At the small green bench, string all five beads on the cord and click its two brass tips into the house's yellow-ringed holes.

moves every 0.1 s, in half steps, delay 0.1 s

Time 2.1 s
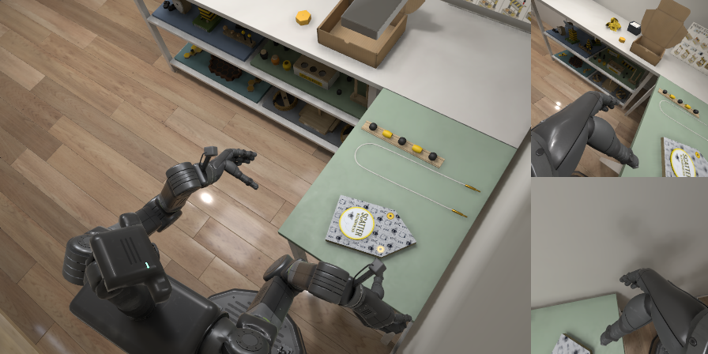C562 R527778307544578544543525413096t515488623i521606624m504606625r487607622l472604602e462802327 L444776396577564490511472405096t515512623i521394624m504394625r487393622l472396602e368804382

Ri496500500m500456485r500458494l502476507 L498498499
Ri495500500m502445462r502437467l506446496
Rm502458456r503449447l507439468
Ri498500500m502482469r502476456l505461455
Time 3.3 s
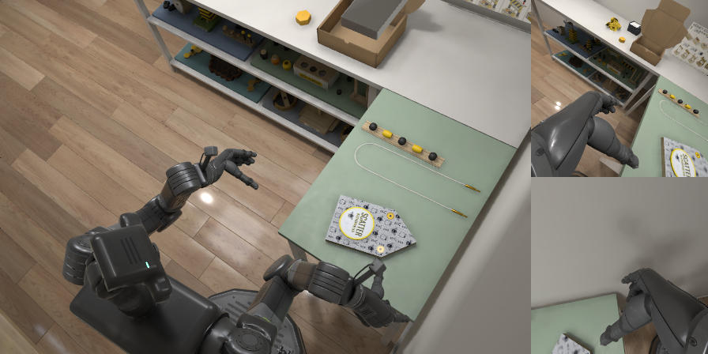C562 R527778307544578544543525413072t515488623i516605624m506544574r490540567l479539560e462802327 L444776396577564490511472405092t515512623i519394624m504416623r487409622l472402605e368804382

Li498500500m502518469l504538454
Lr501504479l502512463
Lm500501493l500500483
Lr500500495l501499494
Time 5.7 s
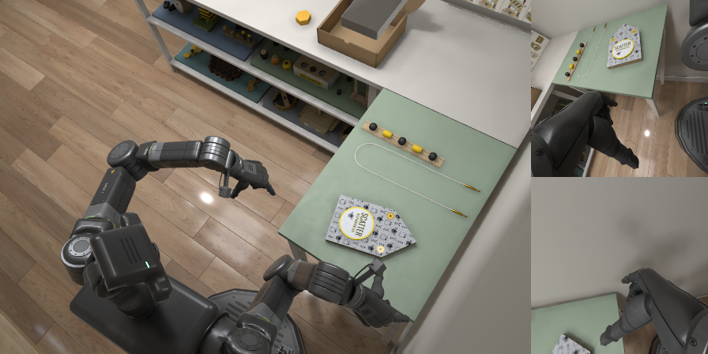C562 R527778307544578544543525413072t515488623i516605624m506544574r490540566l479539560e462802327 L440797389476597491403476495072t515512623i516394624m506457575r490460566l479460559e354767408

L467492548494546494500e458436512
L470484552494540490500e458438508
L473480554496534486500e460444504
L477476554497528482500e462450501
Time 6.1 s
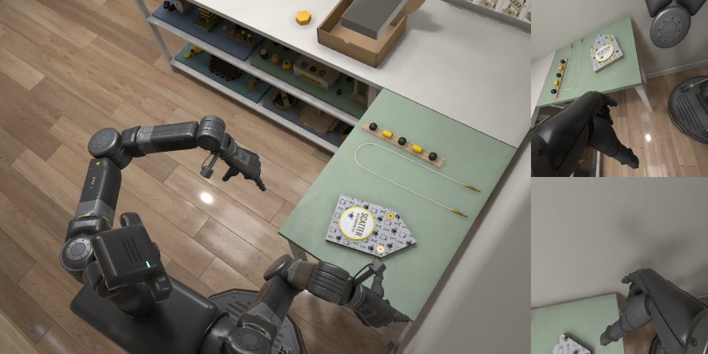C562 R527778307544578544543525413072t515488623i516605624m506544574r490540566l479539560e462803327 L433796398476597496406478527072t515512623i516394624m506456575r490460566l479460559e346754410

L481476552498522480500e462456498
L484474551501516479500e467460497
L487474546502512480500e470468496
L488476540504508481500e474474496
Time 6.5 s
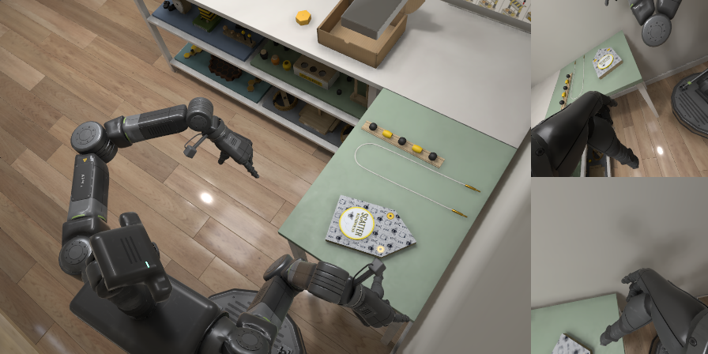C562 R527778307544578544543525413072t515488623i516605624m506544574r490540566l479539560e462803327 L430792409488599497410490542072t515512623i516394624m506457575r490460566l479460559e339745410

L490478533502506485500e477480496
L494482526503504488500e488484497
L497488517502502492500e492488498
L498494508
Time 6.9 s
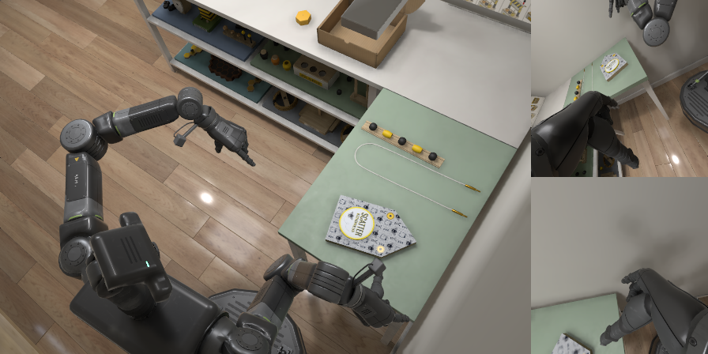C562 R527778307544578544543525413072t515488623i516605624m506544574r490540566l479539560e462802327 L428788416498600499411499546072t515512623i516394624m506457575r490460566l479460559e335741410

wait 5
L500496496
hold
L500496496
hold
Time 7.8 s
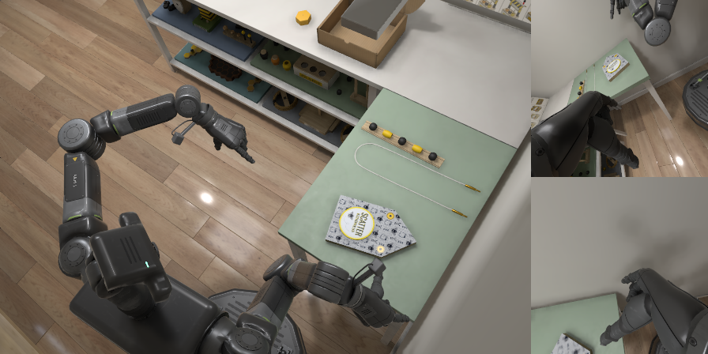C562 R527778307544578544543525413072t515488623i516605624m506544574r490540566l479539560e462803327 L428787417500600500411500546072t515512623i516394624m506456575r490460566l479460559e335740410

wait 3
R501496503498496499500
R500490512495490497500
R500484523491480492500
R499476534487472490500
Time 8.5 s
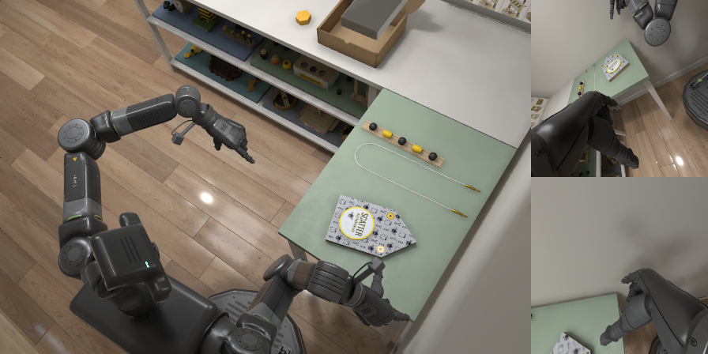C562 R527777309543578544547523415072t515488623i516605624m506544574r490540566l479539560e462803327 L428787417500600500411500546072t515512623i516394624m506456575r490460566l479460559e335740410

R497470545484464488500
R495464555479456485500e503500499
R491460567474446480500e502504497
R484456574469440477500e502504497
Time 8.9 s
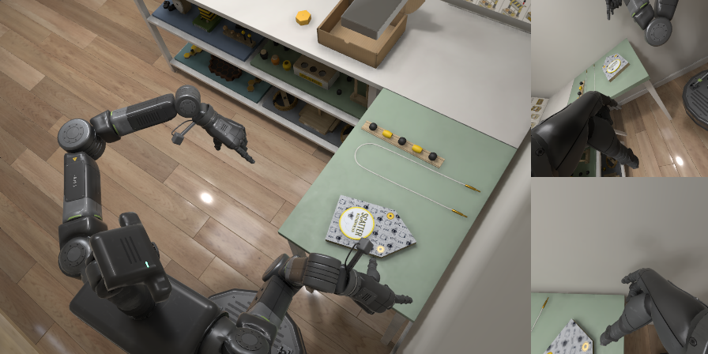C562 R526772317539580545565510425072t515488623i516605624m506544574r490540566l479539560e461802327 L428787417500600500411500546072t515512623i516394624m506456575r490460566l479460559e335740410

R475452583465434472500e498502499
R463450590459430467500e498502499
R450450596453426461500
R438452601448422458500
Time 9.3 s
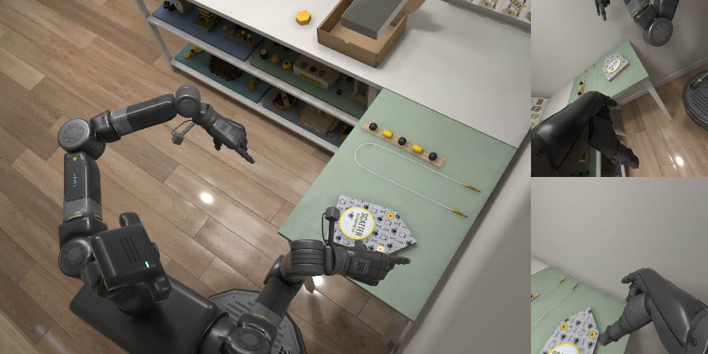C562 R522764332536584541590482459072t515488623i516605624m506544574r490540566l479539560e462803327 L428787417500600500411500546072t515512623i516394624m506457575r490460566l479460559e335740410

R425454604444418453500
R410460605441416447500
R395466603439416438500e492506493
R381476599436414432500e492508493
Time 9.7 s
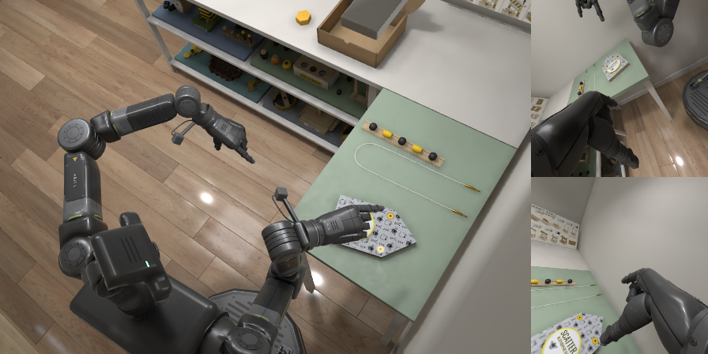C562 R508755352543585530584450520072t515488623i516605624m506544574r490540566l479539560e462803327 L428787417500600500411500546072t515512623i516394624m506456575r490460566l479460559e335740410

R368484594434414426500e492508493
R357496585436414420500e495508492
R347506575436414416500e495508492
R337516564442414413500e495508492
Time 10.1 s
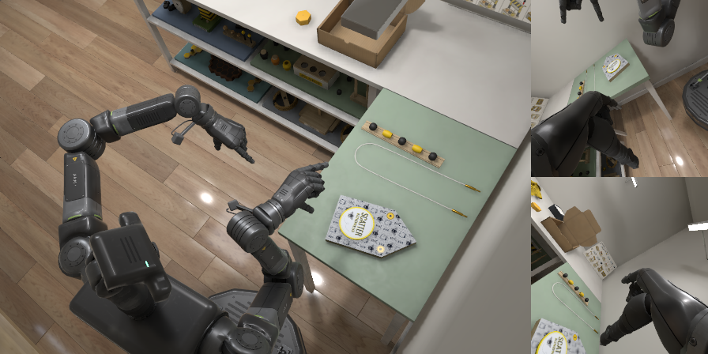C562 R481752373570566527518447583072t515488623i516606624m506544574r490540566l479539560e460805325 L428787417500600500411500546072t515512623i516394624m506456575r490460566l479460559e335740410

R321508564461414421500e505494503
R304486568492412451500e524470526
R301464566514416492500e542440548
R304466549516420521500e549424554
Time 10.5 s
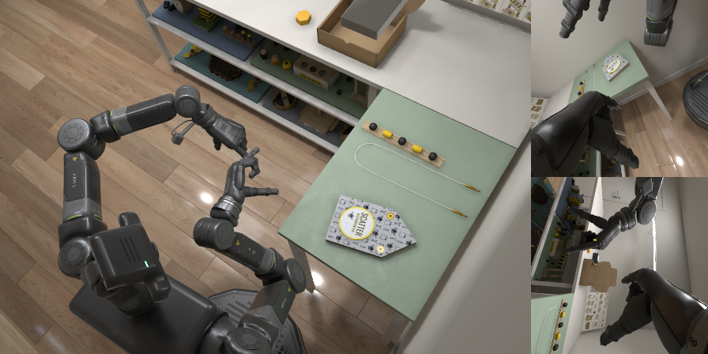C562 R451751385575541551457472586072t515488623i516606624m506544574r490540566l479539560e462803327 L428787417500600500411500546072t515512623i516394624m506457575r490460566l479460559e335740410

R314482528504428533500e547416551
R326502504489432535500e545412545
R345520488475440534500e541412540
R367536473466450531500e538412534
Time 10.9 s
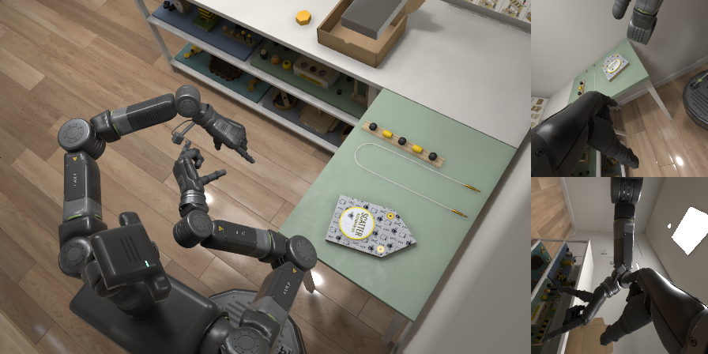C562 R413748393536547580427460556072t515488623i516606624m506544574r490540566l479539560e470787337 L428787417500600500411500546072t515512623i516394624m506457575r490460566l479460559e335740410

R389548465459460527500e532412528
R405556456456468516500e523410528
R426564452462478498500e510412527
R447568452471484483500e496416526
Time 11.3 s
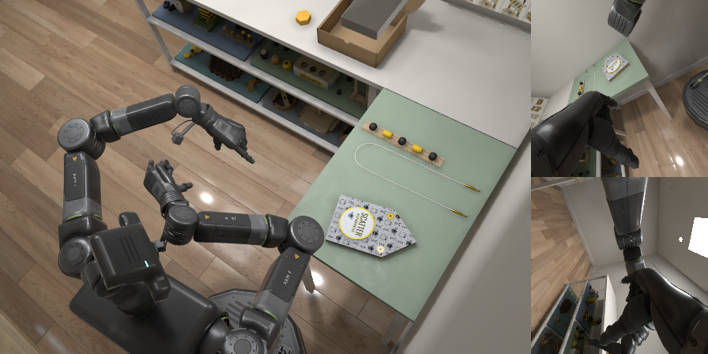C562 R387760386505572570418463544072t515488623i516606624m506544574r490540566l479539560e476766345 L428787417500600500411500546072t515512623i516394624m506457575r490460566l479460559e335740410

R465568456478490475500e490422522
R482566464481494473500e484432519
R495558469484496472500e485440514
R503550476486498476500e487450511
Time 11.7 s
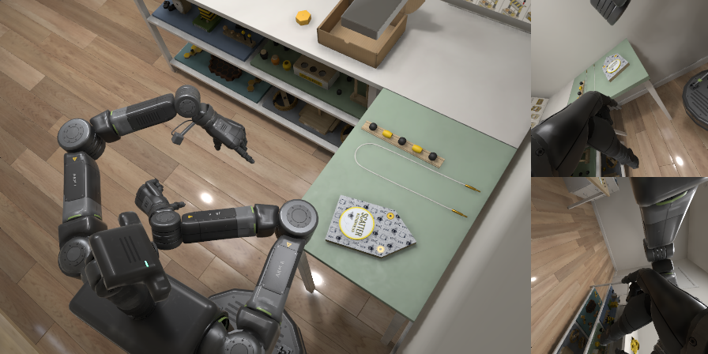C562 R382774378514580559411484543072t515488623i516606624m506544574r490540566l479539560e473753348 L428787417500600500411500546072t515512623i516394624m506457575r490460566l479460559e335740410

R508540482491500481500e487456506
R510532487493502484500e488466505
R508522491494502490500e494476503
R504510493497502494500
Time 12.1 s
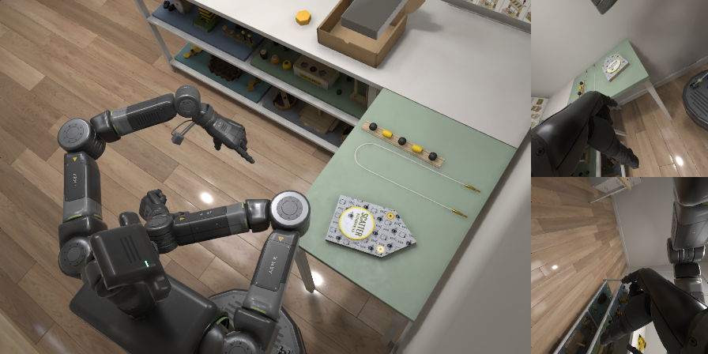C562 R383782375523581554410497544072t515488623i516606624m506544574r490540566l479539560e472747349 L428787417500600500411500546072t515512623i516394624m506457575r490460566l479460559e335740410

R503504495
hold
hold
hold
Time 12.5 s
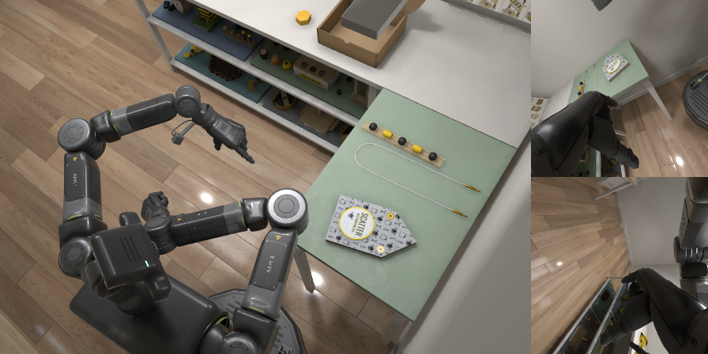C562 R384784375526581553410500544072t515488623i516606624m506544574r490540566l479539560e471745350 L428787417500600500411500546072t515512623i516394624m506456575r490460566l479460559e335740410

hold
hold
R500494496
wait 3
R500516496t500503501i500498501 L514508520t500497501i500502501
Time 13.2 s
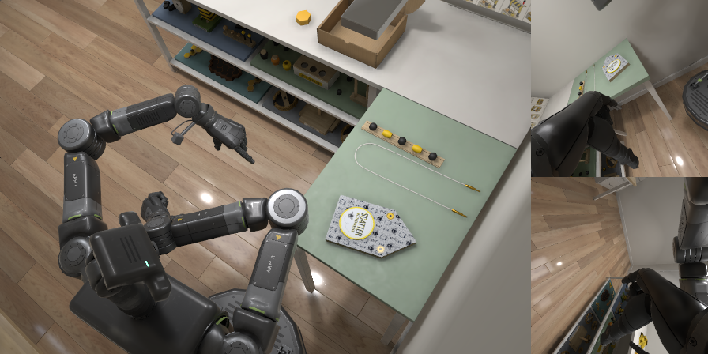C562 R384783375526581553410500544072t515488623i516606624m506544574r490540566l479539560e471745350 L428787417500600500411500546072t515512623i516394624m506457575r490460566l479460559e335740410

R502536497500498500500t500508501i500492501 L528520542t500492501i500508501
R502554497t500511501i500488501e502544497 L542540562t500489501i500512501
R503560499t500512500i500488500e502570492 L545554566t500488500i500512500
R499556497t500512500e499584490 L532560552503502499500t500490497
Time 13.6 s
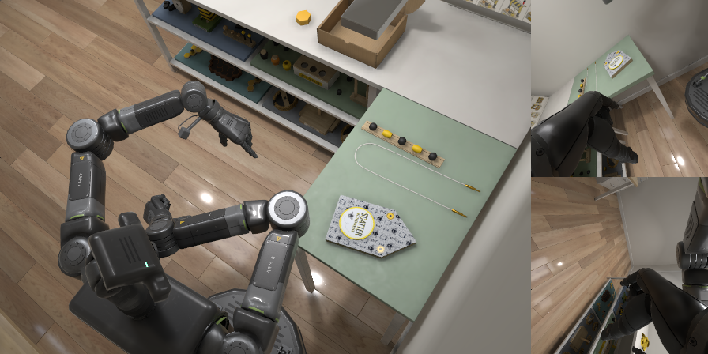C562 R384791374526581553410500544057t515497624i515594627m506544574r490540566l479539560e471752349 L434793426500600499411500546057t515503624i515406627m506457575r490460566l479460559e345744411

R500544496t500512500i500492499e498578487 L519556530t500489491i500508490
R500524496t500514500i500489500e501548491 L507534511t500487483i500511483
Rt500513500i500487500 L502512501i500511484
Rt500511500i500488500 Lt501490491i501509491
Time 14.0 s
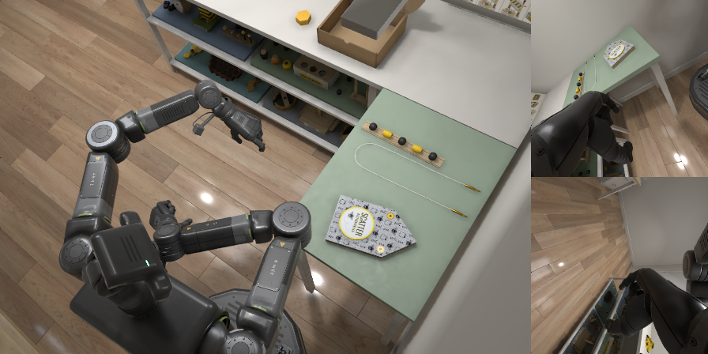C562 R384798374526581553410500544039t515510624i516585625m506544574r490540566l479539560e471763347 L437802432500600500412500547037t516489616i516418617m506456575r490460566l479460559e349748411

Rt500507499i500492499m500500499r500500499l500500499 Lt501489497i501510498
Rt500498500i500499500m501500500r500500499 Lt501489499i501511500
Rt500501500i500498500m501500500r500501500 Lt501491499i501512500
Rt501510499i501489499m500500499r500500499 Lt501494499i501506499 E510504
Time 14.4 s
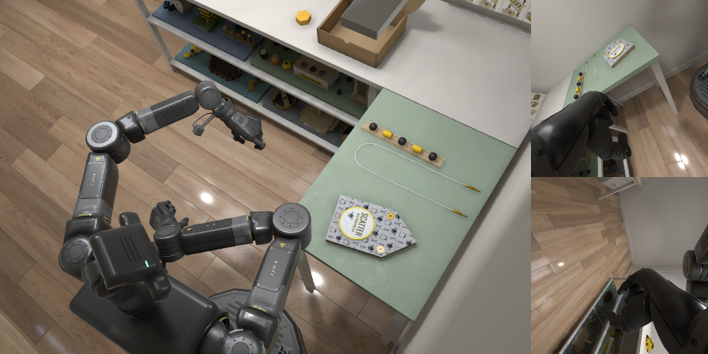C562 R384798374526581553410500544023t515520624i516573625m506544574r490540566l479539559e471763347 L437802432500600500412500547018t517476607i517430608m506457575r490460566l479460559e349748411

Rt502526493i503475493m500500497r500500497l500500498 Lt501496500i501505500 E535514
Rt503536487i504465486r500500497l501500497 Lt500497500i500501499 E568527
Ri504475489m500500497r500500497 Lt499504500i500504499m500500498r500500498l500500499 E601539
Rt502516493i501488494m500500497r500500497l501501498 Lt499503499m500500497r500500497l500500498 E620547
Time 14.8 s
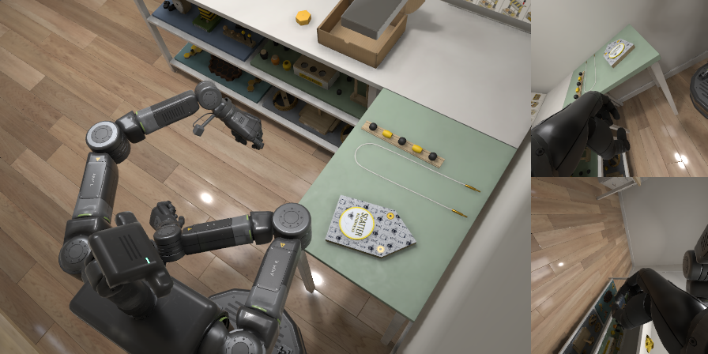C562 R384798374526581553410500544000t517541619i519551619m507544572r490540563l479539557e471763347 L437802432500600500412500547007t518469607i518437608m506457575r490460566l479460559e349748411

Rt502514494m500500497r500500497l500500498 Lm500500497r500500497l500500497 E622548
Rt503513493i503489494m500500497r500500497l500500498 Lm500500497r500500497 E606542
Rm500500497r500500497l500500498 Li500501500m500500497r500500497l500500498 E574529
Rt502512493i501490494m500500497l500501498 Lr500499498
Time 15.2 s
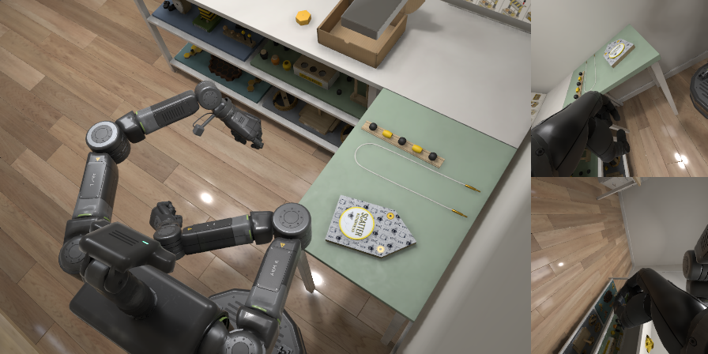C562 R384798374526581553410500544000t516542619i519551620m507544568r490540560l479539555e471763347 L437802432500600500412500547009t517472606i518440607m506457571r490460563l479460557e349748411

Rt501511494i497492495m500500497r500501498l500501498 Lt501500500
Rt501510494m500500497l500501498 Lm500499499
Rm500501498r500501499 Lt500499500
Rt502509494r499501499l500501499 Lr500500499
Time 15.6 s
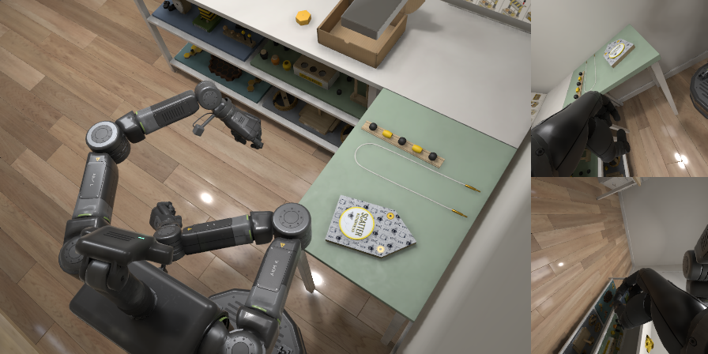C562 R384798374526581553410500544000t516543618i521552619m507544564r490541557l478541552e471763347 L437802432500600500412500547009t517472606i518441607m506456568r490459561l479460555e349748411

Rt501509494i500491495m500501499
Ri500492495r500501499
Rt498476506i495523507m500499511r500499509l501498508 Lt500498499i500501499
Rt498474507i496526508 Lt501498501i500497501m500501506r500501506l500501504 B501501498
Rt498477506i496523506 Lt501500500i500499500r500501505 B502504494
